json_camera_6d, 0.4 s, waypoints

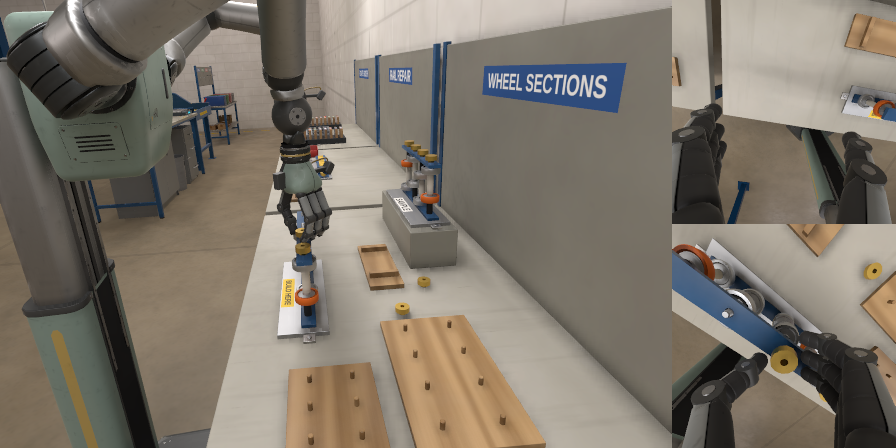R -70 12 876, 6 94 35, 75 19 -64, 36, tips 0 -27 145, 23 26 147, 0 26 146, -23 26 147. L -117 -252 1233, 5 94 35, 18 34 -93, 126, tips 0 76 145, 23 -74 147, 0 -74 147, -23 -74 147. Base. Camera 488, -5 -94 -35
{"right": {"position": [-0.070, 0.012, 0.876], "rotation": [0.662, -0.295, 0.689, 0.747, 0.190, -0.637], "gripper": 0.036, "thumb": [0.000, -0.027, 0.145], "index": [0.023, 0.026, 0.147], "middle": [0.000, 0.026, 0.146], "ring": [-0.023, 0.026, 0.147]}, "left": {"position": [-0.117, -0.252, 1.233], "rotation": [0.983, -0.109, 0.146, 0.175, 0.336, -0.925], "gripper": 0.126, "thumb": [0.000, 0.076, 0.145], "index": [0.023, -0.074, 0.147], "middle": [0.000, -0.074, 0.147], "ring": [-0.023, -0.074, 0.147]}, "base": [0.000, 0.000, 0.000]}

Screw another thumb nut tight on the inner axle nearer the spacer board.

{"right": {"position": [-0.071, 0.012, 0.876], "rotation": [-0.055, -0.345, 0.937, 0.997, -0.074, 0.032], "gripper": 0.036, "thumb": [0.000, -0.028, 0.145], "index": [0.023, 0.026, 0.146], "middle": [0.000, 0.027, 0.146], "ring": [-0.023, 0.025, 0.147]}, "left": {"position": [-0.117, -0.252, 1.233], "rotation": [0.983, -0.109, 0.147, 0.175, 0.336, -0.925], "gripper": 0.126, "thumb": [0.000, 0.076, 0.145], "index": [0.023, -0.074, 0.147], "middle": [0.000, -0.074, 0.147], "ring": [-0.023, -0.074, 0.147]}, "base": [0.000, 0.000, 0.000]}
